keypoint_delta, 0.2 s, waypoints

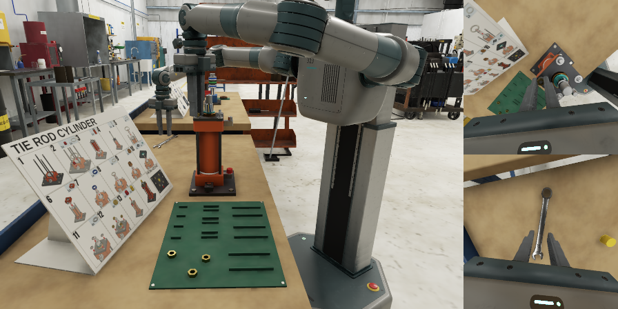R -318 386 1418, 0 100 0, 96 0 -30, 34. L -104 180 908, 0 100 0, 60 0 80, 16. Base. Camera 430, 0 33 94, 100 -1 0

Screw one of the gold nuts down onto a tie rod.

R500500500 L500500501492500519510500478 B500500500
